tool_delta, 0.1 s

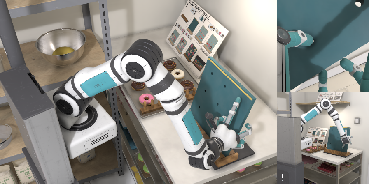R 350 945 870, 67 15 73, 71 14 -69, 64, tips 0 -40 143, 110 -36 131, 24 33 141, -23 32 141, -112 -36 131. Base. Camera 1146, -2 66 75, 100 3 0

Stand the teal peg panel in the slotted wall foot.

R500500500500500500497t500502497i501500499m498499500r500500500l499500499 B500500500
